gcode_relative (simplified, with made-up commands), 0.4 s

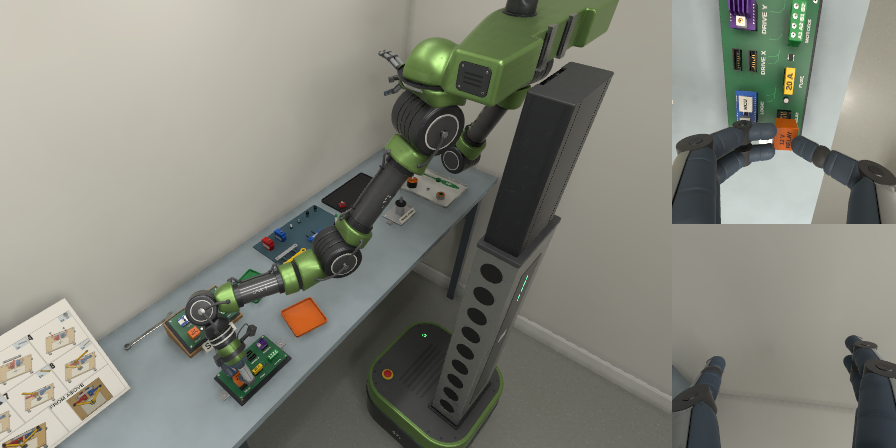R 614 -312 463, 96 -17 -21, 20 -3 98, 126, tips 0 -75 146, 12 74 147, -12 74 147. L 225 724 70, -3 -1 -100, -100 -6 3, 14, tips 0 15 129, 12 -16 131, -12 -15 131. Base. Camera -357 946 1077, 53 -54 -65, -72 -70 -1

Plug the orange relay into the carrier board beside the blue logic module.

T1 G91 G1 X0.1 Y0.3 Z0.0
T2 G91 G1 X0.2 Y-2.3 Z-0.6 A0.0 B0.0 C0.0 S0.0
